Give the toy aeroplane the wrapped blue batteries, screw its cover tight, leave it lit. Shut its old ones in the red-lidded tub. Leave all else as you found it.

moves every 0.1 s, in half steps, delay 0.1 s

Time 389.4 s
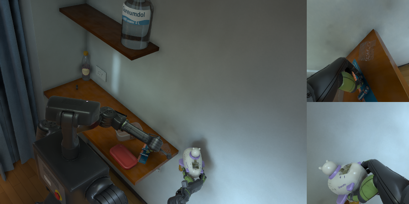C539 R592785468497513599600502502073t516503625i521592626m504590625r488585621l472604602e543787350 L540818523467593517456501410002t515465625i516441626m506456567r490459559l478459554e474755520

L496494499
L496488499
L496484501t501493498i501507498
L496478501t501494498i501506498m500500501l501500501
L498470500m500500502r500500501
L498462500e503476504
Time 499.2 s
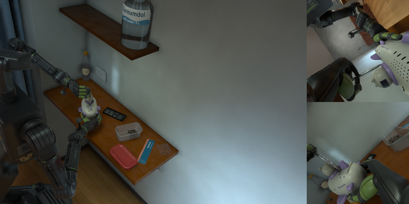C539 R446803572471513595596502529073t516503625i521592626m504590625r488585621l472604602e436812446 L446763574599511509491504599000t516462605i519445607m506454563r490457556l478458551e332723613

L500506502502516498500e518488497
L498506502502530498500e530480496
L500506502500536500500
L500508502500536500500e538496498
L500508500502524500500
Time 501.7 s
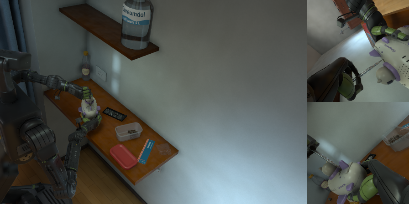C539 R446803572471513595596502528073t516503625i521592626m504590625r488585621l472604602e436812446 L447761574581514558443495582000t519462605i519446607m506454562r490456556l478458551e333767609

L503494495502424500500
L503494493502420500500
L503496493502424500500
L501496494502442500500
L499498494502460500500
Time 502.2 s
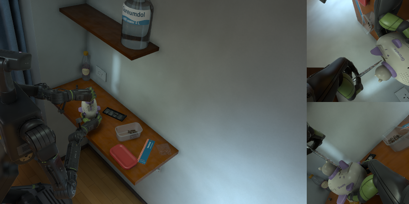C539 R446803572471513595596502529073t516503625i521592626m504590625r488585621l472604602e436812446 L446760576526514595404496527000t519462605i519446607m506454562r490456556l478458551e368783591

L499500496502476500500t503477487i508528471
L500500498500488500500t502481490i507526474m500500498r500500498l500500499
Lt502485494i506523478r500499498l500499498
Lt501490497i505521482m500499498r500499498
Lt501492498i505519484
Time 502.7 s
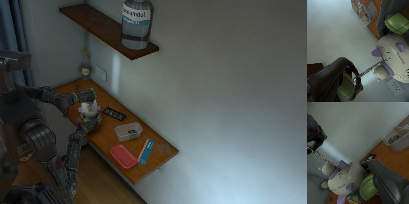C539 R447803572471513595596502529073t516503625i521592626m504590625r488585621l472604602e436812446 L446760576511514598401496512000t519463606i519447607m507454561r490456554l478457550e377783585

Lt501490497m500500501r500500501l500501501
L498498498502506500500t501488495i504517484
L498500498502520502500
L496504499500526502500
L496504499500504500500
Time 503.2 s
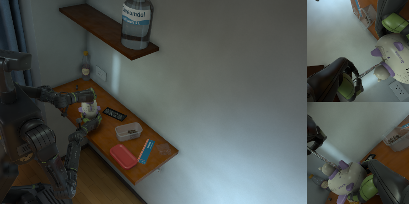C539 R447803572471513595596502529073t516503625i521592626m504590625r488585621l472604602e436812446 L446760576520513597402495521000t519466607i519448607m507454561r490456555l477458550e374783587

L498502498500482500500
L501500496500480500500
L499500496500488500500
hold
hold
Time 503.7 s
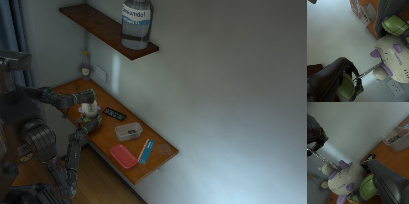C539 R447803572471513595596502529073t516503625i521592626m504590625r488585621l472604602e436812446 L446761575511513599401495512000t519466607i519448607m507454562r490456555l477458550e376784585

hold
hold
hold
L502494500500518500500t501486494i504516485m500501501r500501500l501500501
L502490500500532500500
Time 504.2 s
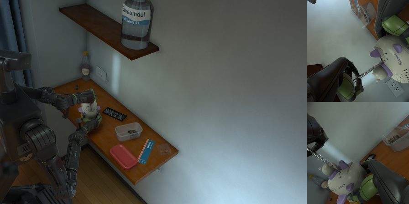C539 R447803572471513595596502529073t516503625i521592626m504590625r488585621l472604602e436812446 L446761575513513598401495513000t519466607i519448607m507454562r490456555l477458550e376784585

L500494502500512500500t501485493i504517484
L500500500500486500500t501487494i504516486
L502502498500480500500
L499500496502486500500
hold
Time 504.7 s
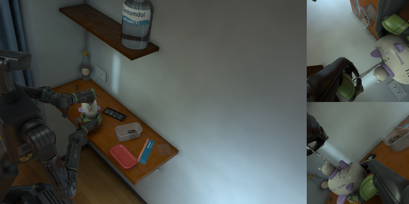C539 R447803572471513595596502529073t516503625i521592626m504590625r488585621l472604602e436812446 L447761576514513598401495514000t519466607i519448607m507455562r490457556l478458551e375784585

L498498500500498500500
L498498500
hold
hold
L496494499500518500500
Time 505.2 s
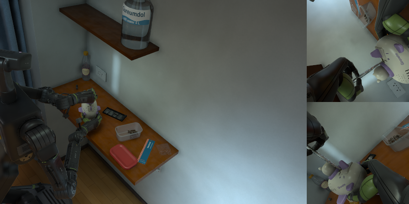C539 R447803572471513595596502529073t516503625i521592626m504590625r488585621l472604602e436812446 L447761576512513598401495513000t519466607i519448607m507455562r490457556l478458551e377784584

L493492497500530500500
L494496499500510500500t501485493i505517485
L498502500500484500500t500486494i504516486
L502502498500480500500
L499500496500486500500
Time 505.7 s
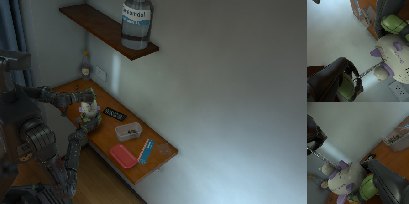C539 R446803572471513595596502529073t516503625i521592626m504590625r488585621l472604602e436812446 L446761576516513598402495517000t518466607i519448607m507455562r490457556l478458551e374784586

hold
hold
L498498500
hold
hold
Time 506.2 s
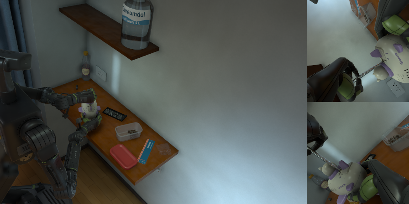C539 R447803572471513595596502529073t516503625i521592626m504590625r488585621l472604602e436812446 L446761575512513598401495513000t518466607i519448607m507455562r490457556l478458551e377784584

L500488500
L502480500
L500484500
hold
hold
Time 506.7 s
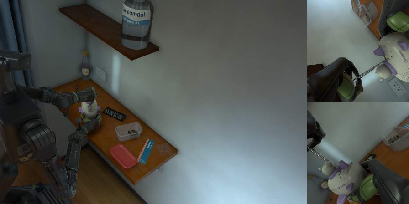C539 R447803572471513595596502529073t516503625i521592626m504590625r488585621l472604602e436812446 L446758575512513598401495513000t518466607i519448607m507455562r490457556l478458551e378783584

hold
hold
R498496500e507508503 L498496498e507498505
Re515516504 Le513502504
Re519524505 Le516512502
R498498498e519528507 L500496500e518516499
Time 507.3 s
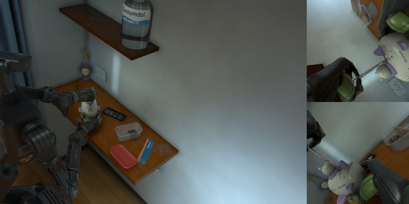C539 R447803572471513595596502528073t516503625i521592626m504590625r488585621l472604602e438814447 L446758575512513598401495513000t518466607i519448607m507455562r490457556l478458551e379783585

R498498498e519528507 Le518516499
Re515526508 Le516514500
R498500498e511520506 L498498498e512510500
Re507514505 Le508508499
L498498500500500500500
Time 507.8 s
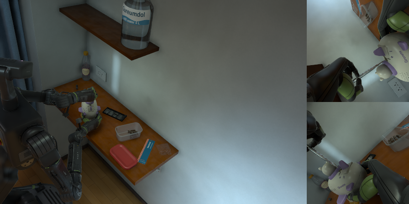C539 R447803572472512595596502528073t516503625i521592626m504590625r488585621l472604602e442821448 L447758575512513598401495513000t518466607i519448607m507455562r490457556l478458551e383787585

L498498500
hold
hold
hold
L498498498t500486493i504516487e500530476
L498500498500502500500e498556450
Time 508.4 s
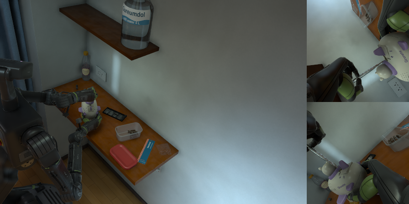C539 R447803572472513595596502528073t516503625i521592626m504590625r488585621l472604602e443822449 L447758576512513598401495513000t518466607i519448607m507455562r490457556l478458551e384787584

Lt500484492i504517486e499562438
L498500498t500486493i504516487e498556434
Le499552427
L499500496500500502500t501487494i504516486e498548421
Le498542419
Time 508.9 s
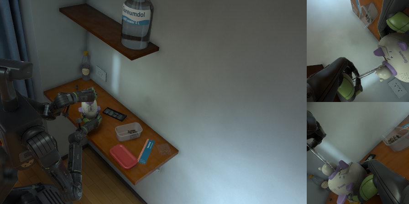C539 R447803572472512595596502528073t516503625i521592626m504590625r488585621l472604602e443822449 L447758576512513598401495513000t517465606i519448608m507455562r490457556l478458551e383802568

Le498526446
hold
hold
hold
hold
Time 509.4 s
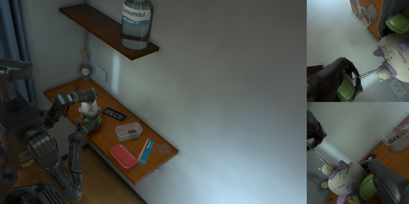C539 R447803572472512595596502528073t516503625i521592626m504590625r488585621l472604602e443822449 L447758575512513598401494513000t517465606i519448608m507455562r490457556l478458551e383808557

hold
hold
L496498503497498490500e494500513
L494498503493496483500e492496526
L494496503493496479500e493494531
L494496503493496481500e493492531
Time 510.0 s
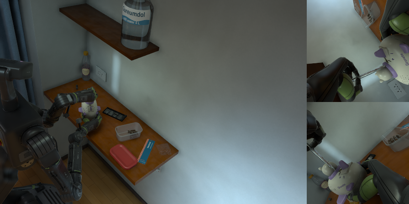C539 R447803572472512595596502528073t516503625i521592626m504590625r488585621l472604602e443822449 L446758575511515598401501512000t517465606i519448608m507455562r490457556l478458551e382808559

L496502503496498488500e494494525
L496506503497498496500e493496519
L496506501e496498511
hold
hold
